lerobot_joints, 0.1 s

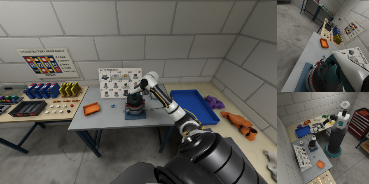R joints 18 41 107 64 -87 -26, 474 -336 208, 0 -1 -100, 72 69 0, 1, tips 15 35 124, 16 58 125, 7 45 63, -10 42 56, -22 41 51. Torso joints 443. Base. Head -37 41. Camera 59 -55 733, 60 -45 -66, -60 -80 0
{"j1.pos": 17.7, "j2.pos": 41.0, "j3.pos": 107.3, "j4.pos": 63.6, "j5.pos": -87.4, "j6.pos": -26.5, "grip.pos": 1, "thumb_x.pos": 15.0, "thumb_y.pos": 35.2, "thumb_z.pos": 124.0, "index_x.pos": 16.1, "index_y.pos": 57.9, "index_z.pos": 125.1, "middle_x.pos": 6.8, "middle_y.pos": 44.7, "middle_z.pos": 63.0, "ring_x.pos": -10.4, "ring_y.pos": 42.4, "ring_z.pos": 56.0, "little_x.pos": -21.7, "little_y.pos": 41.4, "little_z.pos": 51.1, "t1.pos": 442.5, "forward.pos": 0.0, "left.pos": 0.0, "turn_left.pos": 0.0, "pan.pos": -37.0, "tilt.pos": 41.4}

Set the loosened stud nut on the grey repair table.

{"j1.pos": 8.1, "j2.pos": 52.1, "j3.pos": 107.1, "j4.pos": 76.2, "j5.pos": -77.8, "j6.pos": -34.7, "grip.pos": 0, "thumb_x.pos": 16.2, "thumb_y.pos": 49.3, "thumb_z.pos": 119.3, "index_x.pos": 18.1, "index_y.pos": 45.7, "index_z.pos": 120.9, "middle_x.pos": 6.8, "middle_y.pos": 44.2, "middle_z.pos": 63.2, "ring_x.pos": -10.6, "ring_y.pos": 42.6, "ring_z.pos": 55.6, "little_x.pos": -21.1, "little_y.pos": 40.9, "little_z.pos": 51.6, "t1.pos": 442.5, "forward.pos": 0.1, "left.pos": 0.1, "turn_left.pos": 0.0, "pan.pos": -37.1, "tilt.pos": 41.3}
